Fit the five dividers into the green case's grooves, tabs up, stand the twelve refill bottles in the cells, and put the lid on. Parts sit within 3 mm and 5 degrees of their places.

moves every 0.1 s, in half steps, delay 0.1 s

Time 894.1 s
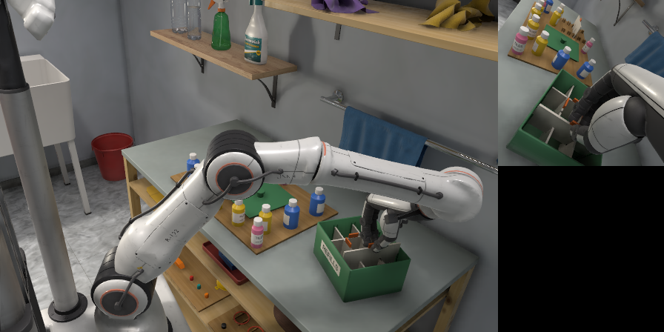C530 R581668444497600509473490596000t521556676i533576678m509576677r485560580l469560573e495594408

R498542500
R498540500
R498526500
R498510500
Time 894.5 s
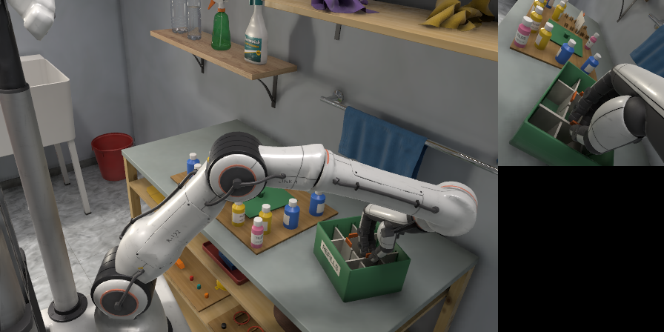C530 R581676444497599509473490596000t521556676i533576678m509576677r485560580l469560573e497595408

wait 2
Rt501512496i499495498m500494497r500501499
R498500498t500504499i500498499m500498499
R498496498t500499500i500501500m500501500r500499500
R498494500i500501500r500499500
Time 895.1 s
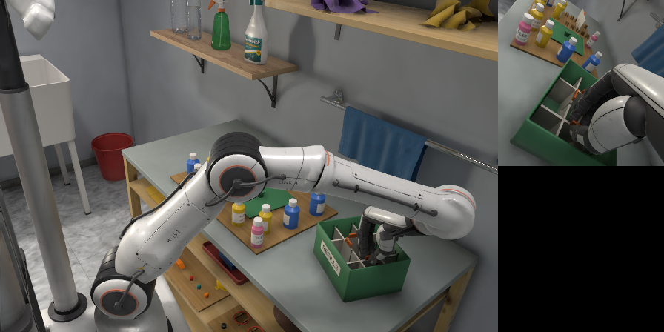C530 R582676444497600510473490596000t521556676i534577678m509576677r486560579l469560572e496595408

R498488500t500498500i500502500m500501500
R498478500t500498500i500502500m500502500
R498456500t500496500i500503500m500504500
R495442505500502500500t500497500i500503500r500500501l500500501
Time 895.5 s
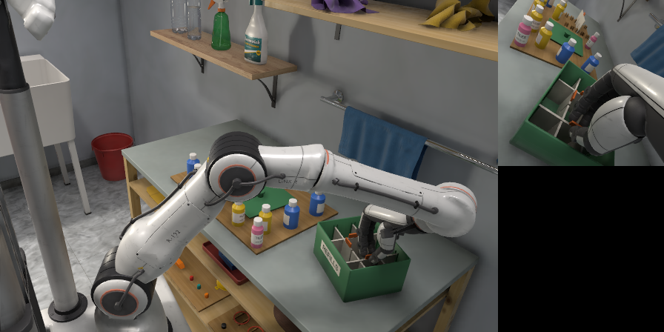C530 R581673444497600509473490596005t521553676i534580678m509579678r486559580l469560572e495594408

R477452535500508500500i500503500m500504500r500497504l500500504
R459474567500516500500t500499500r500498508l501497507
R446488590500522500500i500502500r500499506l501498504
R443496595500524500500t500499500r500500504l501497506
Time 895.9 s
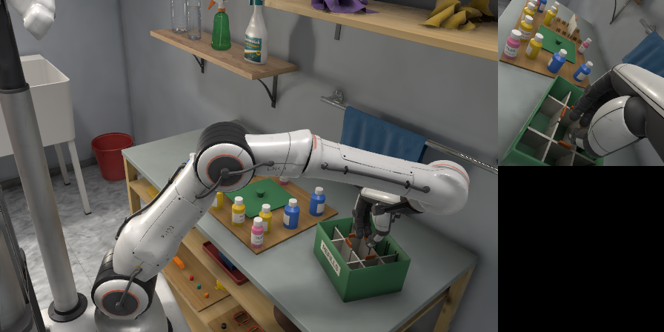C530 R576665454498600509481490598011t521551676i534583678m509583678r486557586l469558578e485587411

R441500595500524500500t500499501r500500503l501498504
R441500597502524498500r500500503l501498504
R441498597502524498500r500500503l501500503
R441498595502524498500r500500503
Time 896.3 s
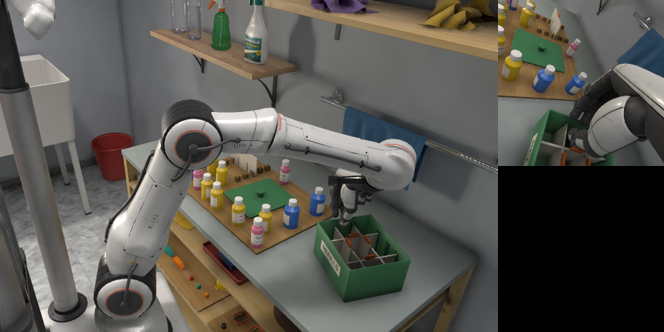C530 R566665472499600509497491600013t521549677i534584678m509584678r486557589l470555582e474582414

R441498595502524498500r500500503
R441498593502524498500l500500501
R441498595502524498500
R441498597503524496500r500500501
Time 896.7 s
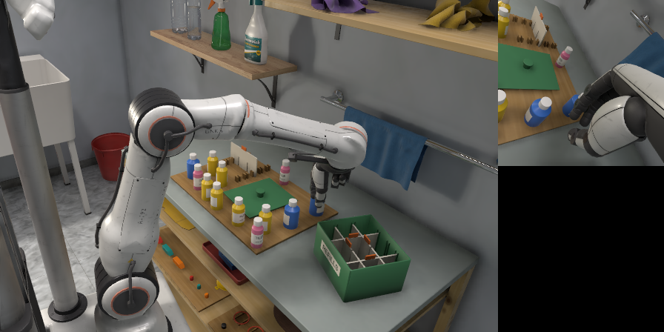C530 R552665496500600508517492598013t521549677i534584678m509584678r486557593l470556585e459577416

R443500595503524496500
R441500597502524498500
R441498595502524498500
R441498595502522498500
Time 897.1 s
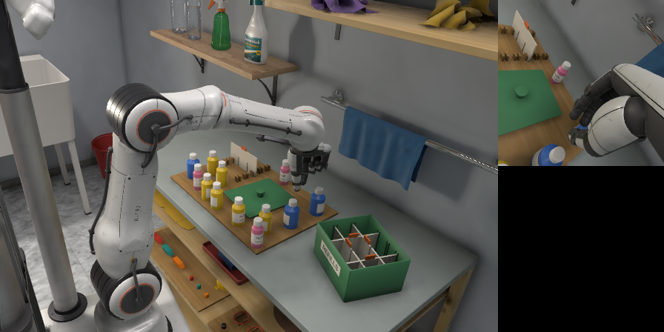C530 R542665514502600508533492594013t521549677i534584678m509584678r486557594l470555585e454577417

R446498590502522498500
R448500586502520498500
R448500586502520498500
R448498586502520498500
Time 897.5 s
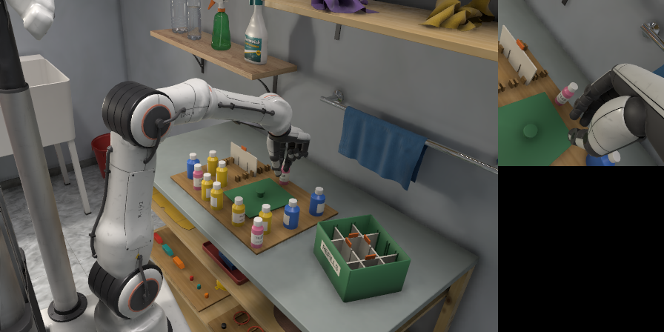C530 R530666534504600507548492587013t521549677i534584678m509584678r486557594l470555585e452577422

R446498586502520500500
R446498590502522500500
R443500593502522498500
R443500593500522498500
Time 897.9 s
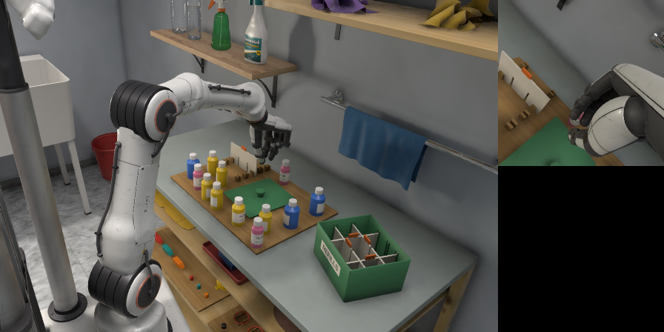C530 R519666553505600506562493578013t521549677i534584678m509584678r486557594l470555585e453579431

R443500595500524500500
R445500594502524500500
R451500582502520498500
R461498564500514498500
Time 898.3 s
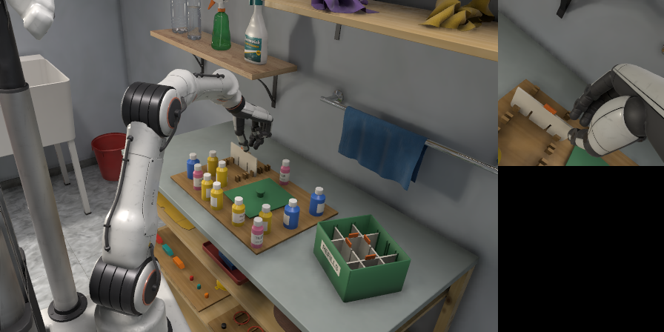C530 R507666574506600505575493565013t521549677i534584678m509584678r486557594l470555585e452586448

R474498541500510500500
R488498517502504500500
hold
hold
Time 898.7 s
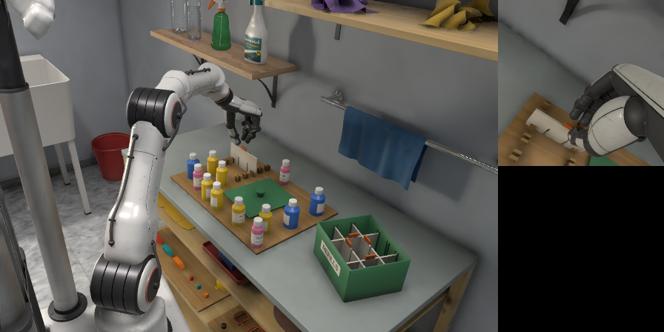C530 R502666584507600504581492559013t521549677i534584678m509584678r486557594l470555585e451591458

hold
hold
hold
R502496498
hold
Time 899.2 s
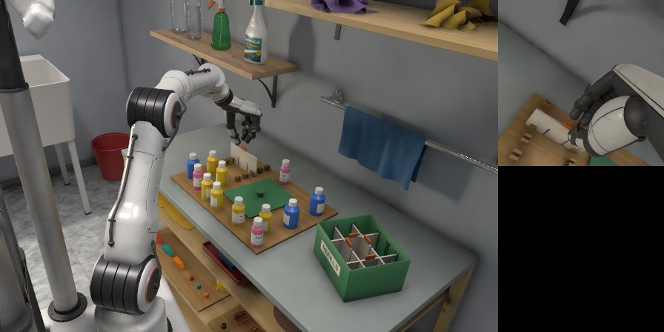C530 R502666584507600505580492559013t521549677i534584678m509584678r486557594l470555585e451591457

hold
R499498496
hold
R500500498
R506514503
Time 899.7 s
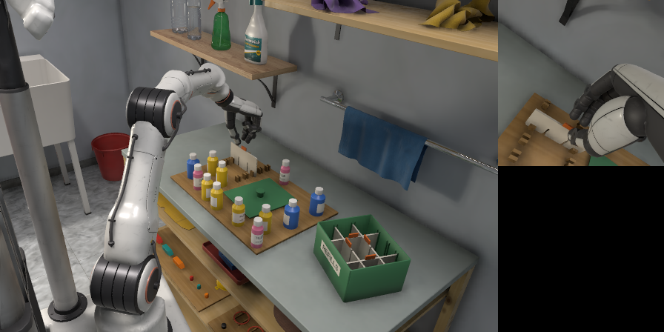C530 R502666584506600505580492559013t521549677i534584678m509584678r486557594l470555585e451591457

R511532506
R510538503
R504536501
R500518498
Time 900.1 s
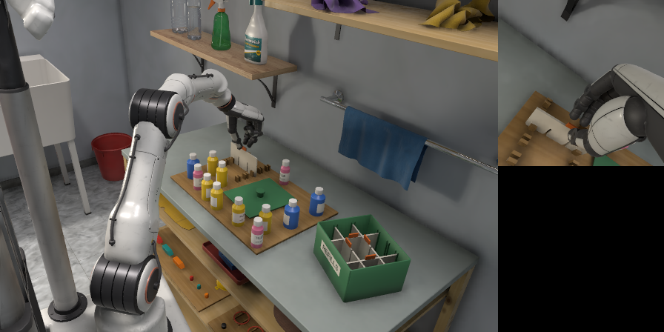C530 R504673585506600504580492559013t521549677i534584678m509584678r486557594l470555585e452593460

hold
R498496498
hold
hold
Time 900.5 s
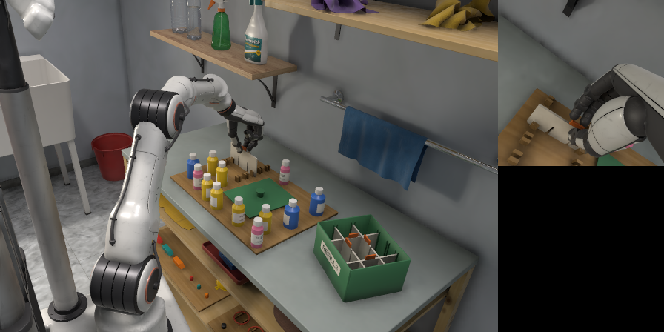C530 R504675585506600505580492559013t521549677i534584678m509584678r486557594l470555585e452593460

hold
Rt500506500i500496500m500496500
R501498496500502500500
Ri500496500m500495500
Rt500505500i500496500m500495500
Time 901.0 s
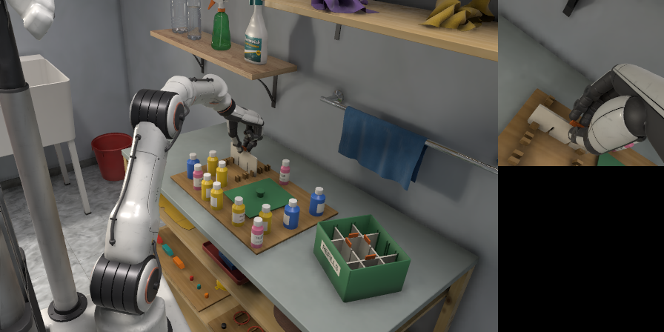C530 R504675585506600505581492559005t521554677i534580678m509580678r486557594l470555585e452593460

R498496498500498500500t500505500i500496500m500495500
Rt500500499i500495500m500501500
R500498498t500505498i499499499m500498499
Rt501512496i498496498m499495497r500501497l501500497
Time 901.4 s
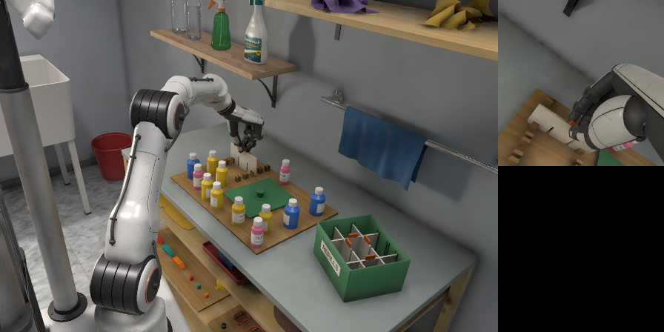C530 R504675585506600504580492559002t521555677i534577678m509578678r486557594l470555585e452593460

R500494498t502520493i498494497m499491496r500500496l501501496
R498484498t502520493i498492497m499491496r500500496
R501462496r500500496l501501496
R504442488500498498500i498491497r500500496
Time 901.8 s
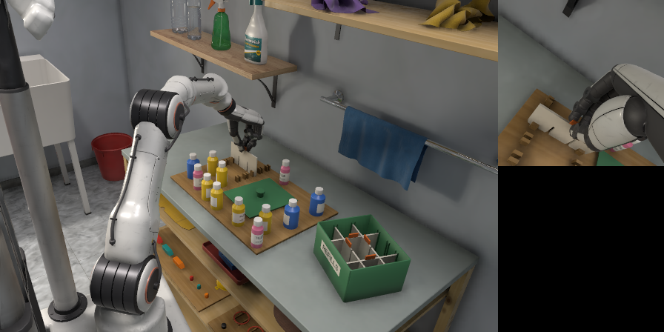C530 R504674585506600505580492559000t521558676i533578678m509578678r486557590l470556581e452593460

R519434460500490500500r500500496l501501497
R537438434500484500500r500501496l500501497
R547442419502480500500
R545444417500480500500r499501496l500501497
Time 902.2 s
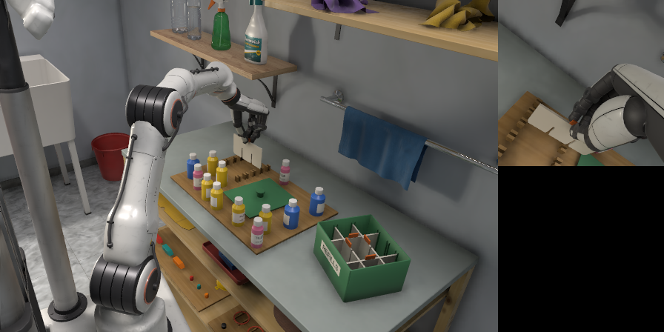C530 R508661578507600505576492564000t521557676i533578678m508577678r486557585l470557577e453587451

R545446417500480502500
R547450415500478502500r499501497l500501497
R550458412500478500500
R552468408498478500500r500502498l500501498
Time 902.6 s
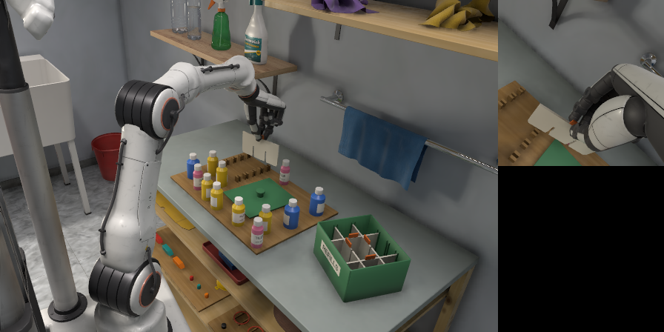C530 R519649558506600507563491577000t521557676i533577678m508577678r486558581l469559574e453579431

R553480406498476502500
R552490408500476502500
R553494406500476502500t502518494r499502499
R553498404498474502500
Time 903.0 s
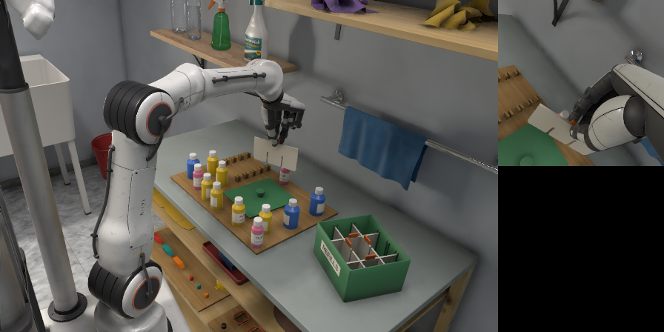C530 R529646541504600508550491586000t521557676i533577678m508577678r486560580l469560572e452577423

R555498406498474500500
R555500406498474500500
R555500404498474502500
R553500406498476502500
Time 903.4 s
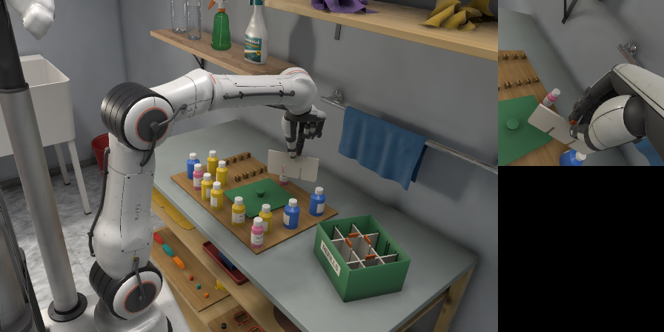C530 R542645518503600509529491595000t521557677i533578678m508577678r485561579l469560572e454576417

R553500404498474502500
R553502404498474502500
R555502406496474503500
R555502404496474503500
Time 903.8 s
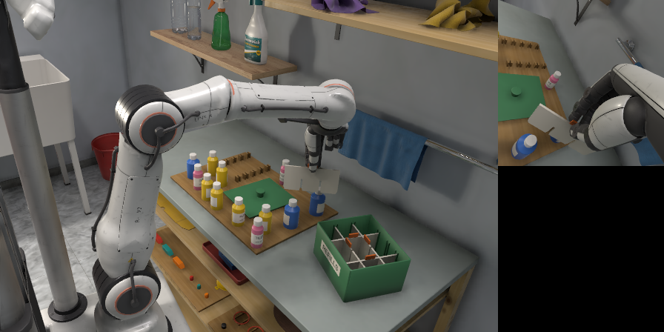C530 R554645498502600509510490599000t521557677i533578678m508577678r485561579l469560572e462578416

R553502406496474501500
R553502406496474501500
R553502404496474503500
R553502406496476503500
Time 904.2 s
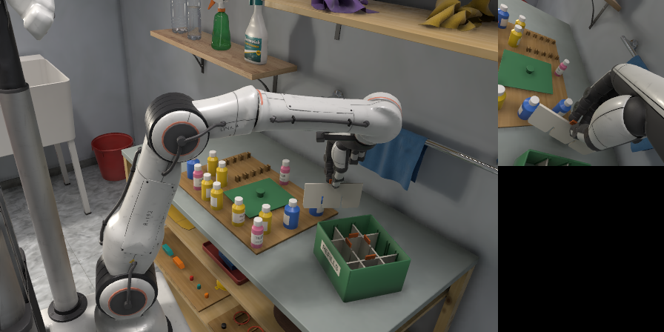C530 R564645481501600509493491599000t521557677i533578678m508577678r485561579l469560572e471581416

R553506406496478503500
R550510410496482503500
R540512427498488502500
R527512447
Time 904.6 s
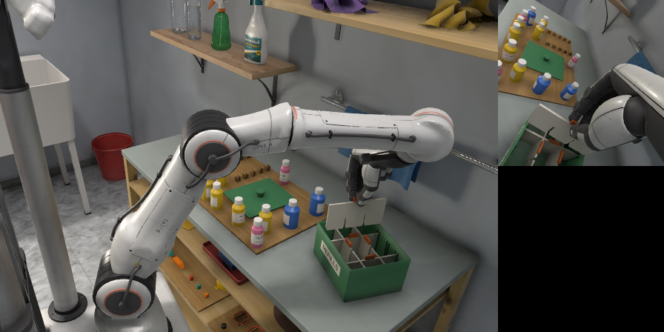C530 R576646459499600509476491597000t521557677i533578678m508577678r485561579l469560572e488589412

R512508473496498501500
hold
hold
hold
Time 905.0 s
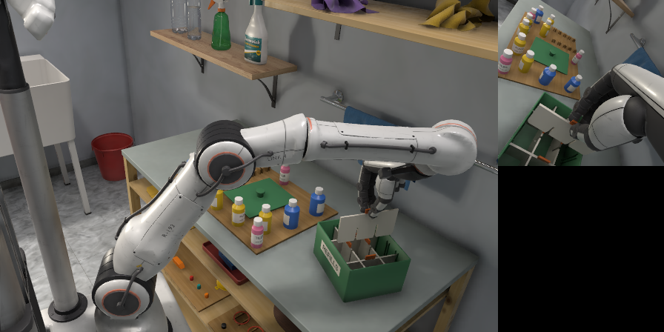C530 R579648454498600508475492596000t521557677i533578678m508577678r485561579l469560572e491590411

Rt501517494
hold
R496500499
hold
hold
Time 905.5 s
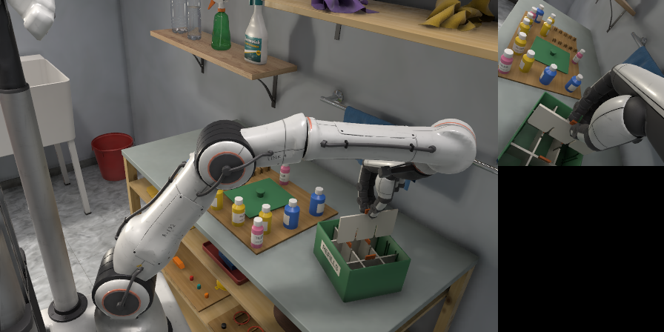C530 R579648454498600507475492596000t521557677i533577678m508577678r485561579l469560572e491590411

hold
R500510500500498500500
R500522500500498502500
R500528500
R498528500
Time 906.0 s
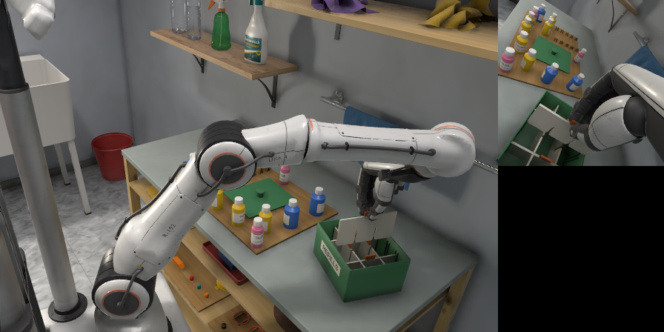C530 R579652454497600507474492596000t521557677i533577678m508577678r485561579l469560572e492591412

R498528500
R498530500
R498534498
R498540498
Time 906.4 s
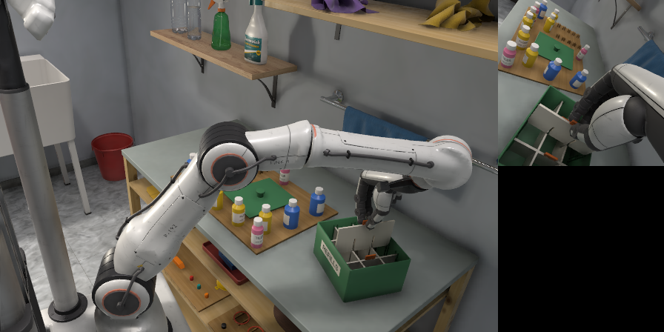C530 R579658454497600507474492596000t521557677i533577678m508577678r485561579l469560572e492591412

R499538496
R498534498
R498530498
R498528498
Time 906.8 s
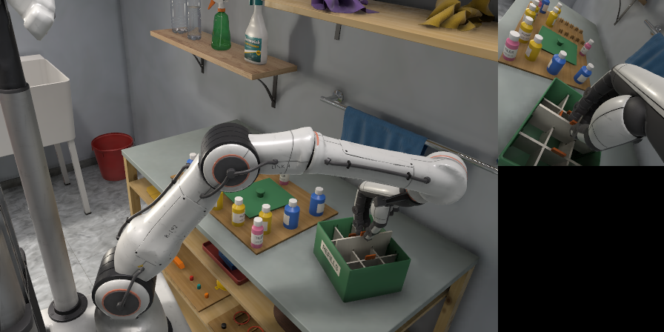C530 R579666454497600507474492596000t521557677i533577678m508577678r485561579l469560572e493592412

R498530500
R498536500
R498534500
R498524500
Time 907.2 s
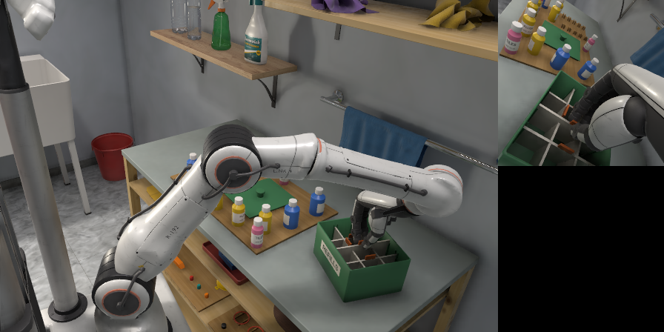C530 R579675454497600507474492596000t521557677i533577678m508577678r485561579l469560572e494593412

R498510500
hold
hold
Rt500509497i499496498m500495497
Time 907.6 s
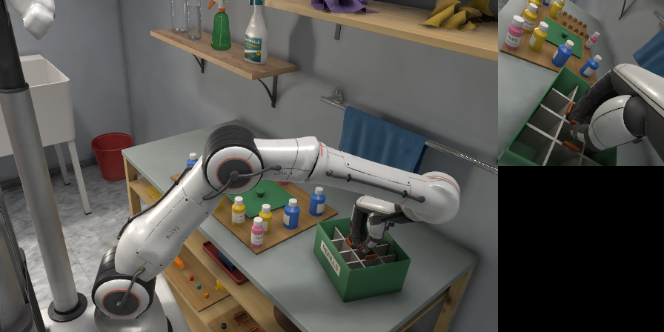C530 R579676454497600507474492596000t521557677i533578678m509577678r485561579l469560572e494593412

R498502500t499500500i500499500m500499500
R498498500t500499500i500501500m500501500
R498494500t500499500i500502500m500502500
R498488498t500498500i500503500m500503500
R498478500t500498500i500503500m500503500
R498458500t500494500i500505500m500505500r500498505l501498504
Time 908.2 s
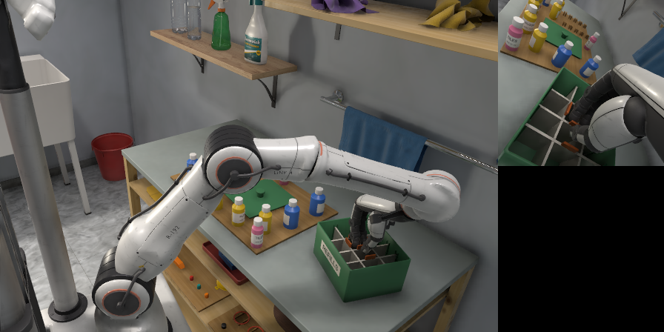C530 R579675454497600507474492596004t521555677i533580678m509580678r485561579l469560572e494593412

R498440500i500503500m500503500l500498504
R498440498t501496500r500497510l501497508
R498450500r500499506l500499505
R498472500r500500505l500500504
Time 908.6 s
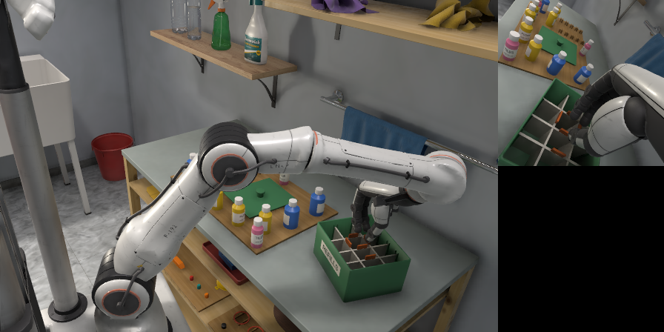C530 R579663454497600507474492596013t521549677i533584678m509584678r485558587l469557579e492591412

Rr500500503l501500502
Rr500500503l501500502
Rr500500503l501500502
Ri501500500r500500502l500500502
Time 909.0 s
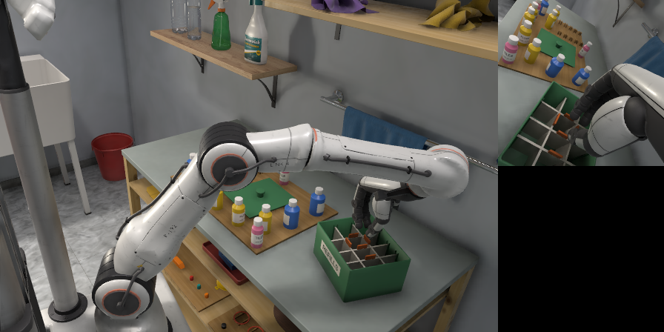C530 R579661454497600507474492596013t521549677i533584678m509584678r486558592l469557583e492591412

Rt500493501i501509502m500496496
Rt499474504i498531505m498482479l501499501
Rt500454502i495549502m499475453l501499501
Rt500448498i490550496m501483439r500499501
Rt501460495i491534494m502497452
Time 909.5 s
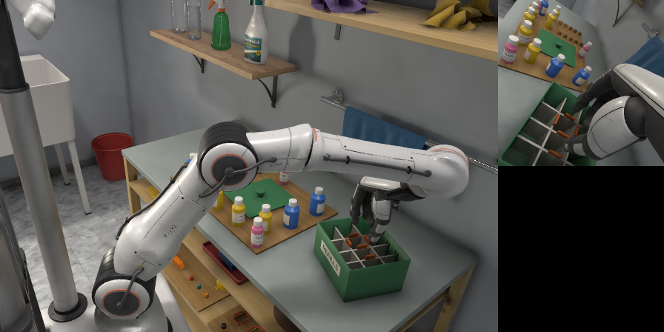C530 R579661454497600507474492596043t521525681i532614683m507565654r486558593l470556584e492591412

Ri493517495
Rm500502493
Rt500497499
hold
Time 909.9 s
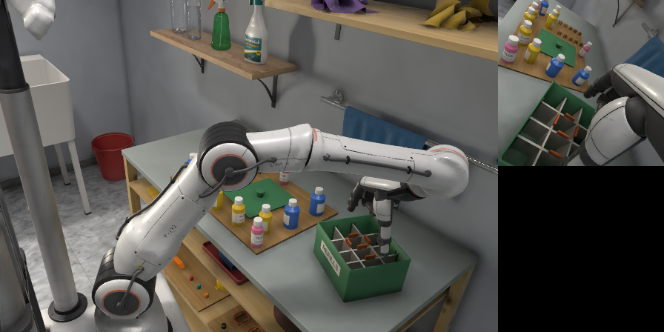C530 R579661454497600507474492596099t522485675i522648676m509562606r486557594l470555584e492591412

Rt500505501i500492502
R477500507t500512501i500486502
R447502517498504498500t500516501i500483501
R422502526496506497500t500513500i500487500
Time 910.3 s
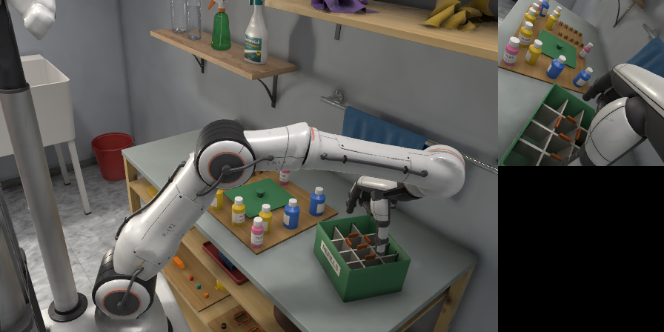C530 R576662455497600507474492596085t522493677i522637678m509562606r486557594l470555584e491590412

R407502530496506499500t499512500i499488500
R401504531496506499500t499513500i499487500
R397504533496508499500t500514500i500487500
R397504533498508500500t500512500i500488495
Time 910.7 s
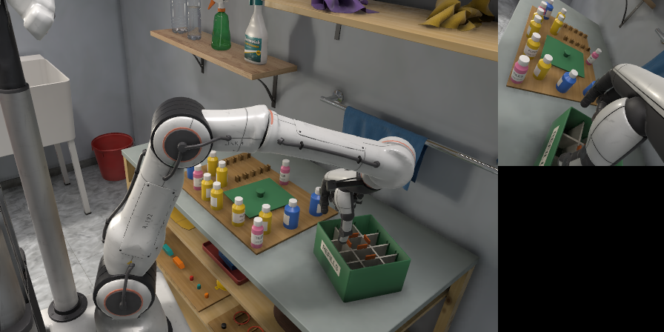C530 R556663461499600504479496598060t521510677i521620678m509562606r486557594l470555584e472581412

R399504533498506500500t501509498i501488487
R401504531498506500500t500509492i502488480
R401504531498506500500t501510484i502489484
R403508532498506500500t500507485i501491491
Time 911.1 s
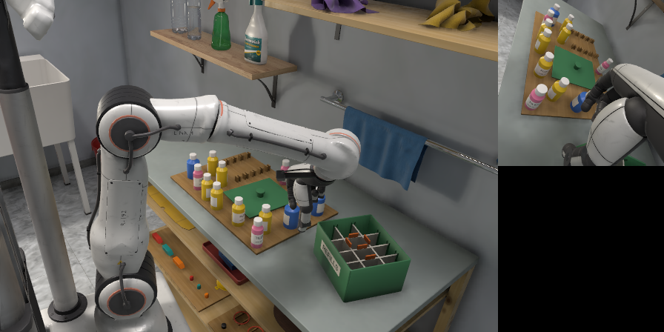C530 R532665470500600501485499599034t522526669i523601658m509562606r486557594l470555584e446575409

R403512532498506502500t500503492i500497498
R420514526t501506492i500497500
R443512517t501505494
R471506508i500498500
